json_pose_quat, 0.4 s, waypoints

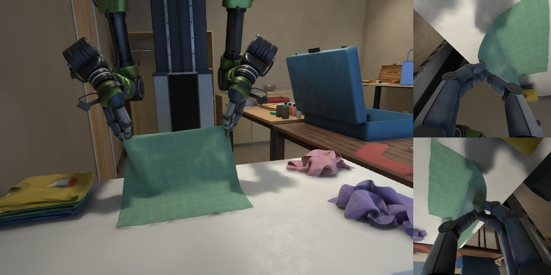R 323 -154 993, -18 18 -97, -74 -68 1, 0, tips 0 -5 143, 12 4 146, -12 -2 144. L 271 143 993, -23 -31 -92, 87 -49 -6, 0, tips 0 4 145, 12 -4 147, -12 -4 146. Base. Camera 1055 51 1149, -97 3 -24, 4 100 -4
{"right": {"position": [0.323, -0.154, 0.993], "rotation": [0.047, -0.907, 0.400, 0.122], "gripper": 0.000, "thumb": [0.000, -0.005, 0.143], "index": [0.012, 0.004, 0.146], "middle": [-0.012, -0.002, 0.144]}, "left": {"position": [0.271, 0.143, 0.993], "rotation": [0.073, 0.844, 0.500, -0.182], "gripper": 0.000, "thumb": [0.000, 0.004, 0.145], "index": [0.012, -0.004, 0.147], "middle": [-0.012, -0.004, 0.146]}, "base": [0.000, 0.000, 0.000]}

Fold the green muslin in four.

{"right": {"position": [0.322, -0.156, 0.967], "rotation": [0.035, -0.905, 0.405, 0.127], "thumb": [0.000, 0.014, 0.132], "index": [0.012, -0.014, 0.137], "middle": [-0.012, -0.015, 0.137]}, "left": {"position": [0.268, 0.145, 0.968], "rotation": [0.061, 0.828, 0.539, -0.143], "thumb": [0.000, -0.021, 0.130], "index": [0.012, 0.015, 0.137], "middle": [-0.012, 0.013, 0.137]}}
